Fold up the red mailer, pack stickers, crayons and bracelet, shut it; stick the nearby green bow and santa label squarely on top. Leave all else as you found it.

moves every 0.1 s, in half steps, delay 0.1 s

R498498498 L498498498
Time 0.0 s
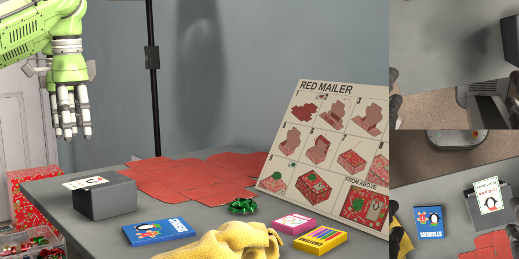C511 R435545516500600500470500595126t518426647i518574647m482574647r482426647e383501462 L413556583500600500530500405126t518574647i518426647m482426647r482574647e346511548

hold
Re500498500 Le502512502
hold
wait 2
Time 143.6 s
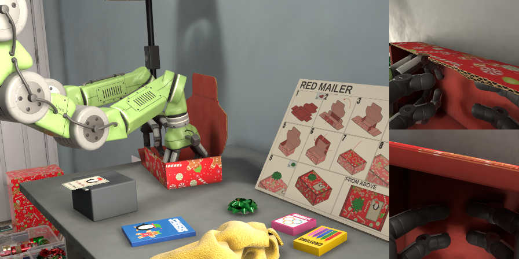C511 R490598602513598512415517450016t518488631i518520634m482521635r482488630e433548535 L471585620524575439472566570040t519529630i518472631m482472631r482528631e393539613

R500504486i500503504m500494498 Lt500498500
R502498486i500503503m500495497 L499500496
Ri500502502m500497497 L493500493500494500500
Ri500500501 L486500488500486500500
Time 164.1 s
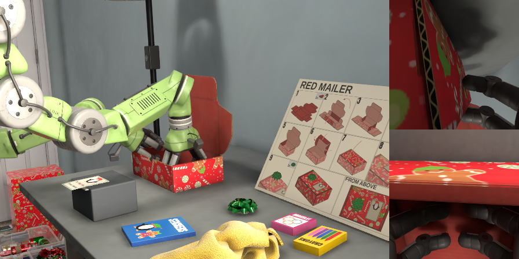C511 R488598594501599515417509445016t518488631i518520634m482512631r482488630e434549531 L471586629574554539468478592010t518516630i518489628m482500625r482513625e352565584

R499492492506500521500i500512505 L499500504501498496500t500506500i500493501m500490503r500508503
R499482494505500515500i500506503 L501488504499496496500i500490502m500483503r500514505
R497472494i500500501 L500476502494494501500i500489502m500484503r500516506
R497462496i500487495 L498466500485488507500i500495501m500488502r500509504
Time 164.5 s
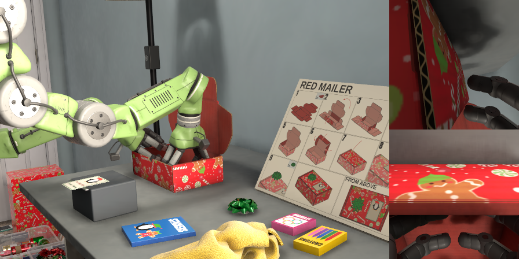C511 R487595593489598517416501445027t518488631i518531639m482512631r482488630e438546531 L471586630574554540467478592022t518521630i518483629m482491628r482519627e351565583

R498460498500500502500i500483492 L496464501476482514500i500499500r500500501
R498460498i500486493 L496466499473482519500t500499500m500497501r500495500
R500462498500502502500i500492495 L493470497471482521500i500501500r500494499
R499466496498508500500i500496498 L489478494474484525500
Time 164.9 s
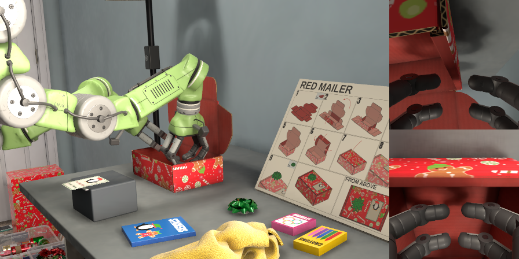C511 R487587593488598518416500445012t518488631i518516633m482512631r482488630e439542531 L470579630565565538459488590028t518522630i518478630m482480630r482525631e359562586

R499468494496514501500 L482484491475486529500r500498500e556476519
R498470490494516501500 L480488487475488531500e558478518
R500472488494518503500 L478490488475488531500
R500474488494520503500 L478494488475488531500
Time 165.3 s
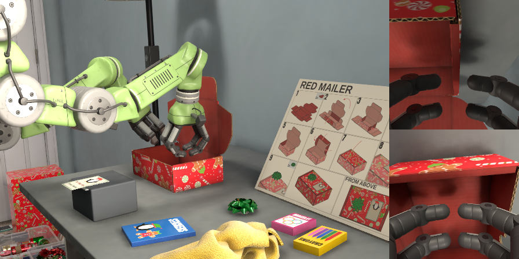C511 R487580592489598517412499452008t518488631i518512631m482512631r482488630e439538531 L467576629548582531451496587026t518521630i518478630m482479631r482522630e370557589

R498476490496520501500 L480494487477490528500
R499484494498512500500 L486494492485494517500
hold
hold
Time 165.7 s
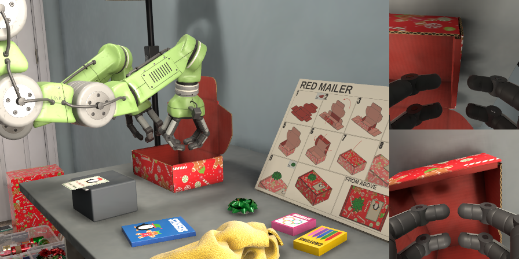C511 R488576590490598515407496464008t518488631i518512630m482512631r482488630e438535531 L462575626531593520445500584026t518521630i518478630m482479631r482521631e377551592

R498500498
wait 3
L496498499
hold
hold
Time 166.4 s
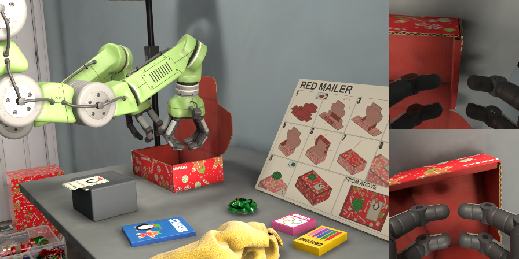C511 R488576590490598515407496464008t518488631i518512630m482512631r482488630e438535531 L462575626530593520445500584026t518521630i518478630m482479631r482521631e378551592

hold
B499501500
B493507500
B482517500
